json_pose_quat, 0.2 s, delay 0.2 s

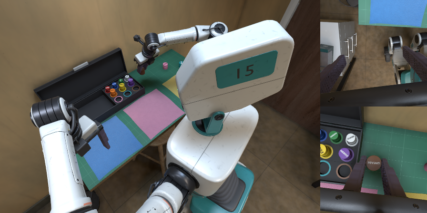R 584 -244 907, 42 -8 -91, -19 -98 0, 32. L 305 318 1067, 0 0 -100, 0 -100 0, 128. Base. Camera -20 366 1646, 38 -48 -79, -80 -60 -2
{"right": {"position": [0.584, -0.244, 0.907], "rotation": [0.023, 0.972, -0.091, 0.216], "gripper": 0.032}, "left": {"position": [0.305, 0.318, 1.067], "rotation": [0.000, -1.000, 0.000, 0.000], "gripper": 0.128}, "base": [0.000, 0.000, 0.000]}

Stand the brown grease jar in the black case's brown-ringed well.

{"right": {"position": [0.571, -0.171, 0.897], "rotation": [0.021, 0.972, -0.091, 0.215], "gripper": 0.026}}
